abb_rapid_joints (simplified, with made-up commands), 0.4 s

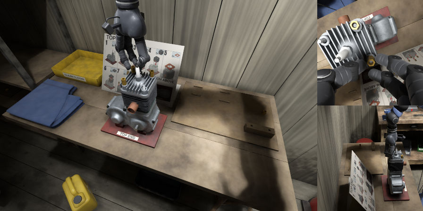R joints 128 4 -100 106 -71 34 138, 578 197 302, -1 1 -100, 55 84 0, 9, tips 0 -18 176, 15 19 179, -15 8 175. Torso joints 611. Base. Camera 134 15 606, 66 15 -74, 21 -98 0
MoveAbsJ [127.6,4.0,-99.9,105.9,-71.3,34.2,137.8], v10, fine, tool0;
g_MoveTo 9.3;
Set_thumb [0.0,-18.4,176.4];
Set_index [15.2,18.8,178.6];
Set_middle [-15.2,7.9,174.7];
Set_torso [610.9];
Set_base [0.0,0.0,0.0];

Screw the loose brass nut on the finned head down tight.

MoveAbsJ [129.3,3.5,-101.8,106.0,-68.6,35.0,119.7], v20, fine, tool0;
g_MoveTo 17.7;
Set_thumb [0.0,-20.7,176.4];
Set_index [15.2,19.8,178.6];
Set_middle [-15.2,19.3,177.9];
